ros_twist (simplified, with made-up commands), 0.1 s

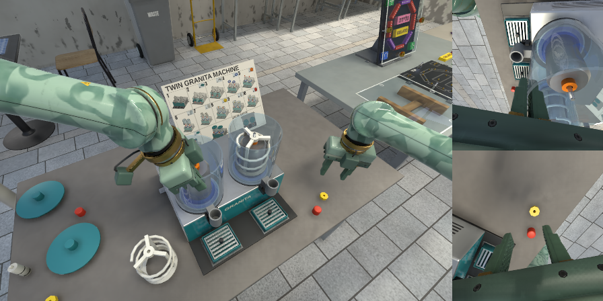R 517 -320 139, -1 3 -100, -29 -96 -3, 47. L 399 56 268, 7 -34 -94, 97 26 -2, 4. Base. Head 0 49. Camera 150 -2 657, 66 0 -75, 0 -100 0

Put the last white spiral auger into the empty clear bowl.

right_twist: {linear: {x: -0.009, y: -0.039, z: -0.130}, angular: {x: -0.12, y: 0.06, z: 0.40}}
right_gripper: {position: 0.047}
left_twist: {linear: {x: 0.000, y: 0.000, z: 0.000}, angular: {x: 0.00, y: 0.00, z: 0.00}}
left_gripper: {position: 0.000}
cmd_vel: {linear: {x: 0.000, y: 0.000}, angular: {z: 0.00}}
head: {pan: 0.00, tilt: 0.00}
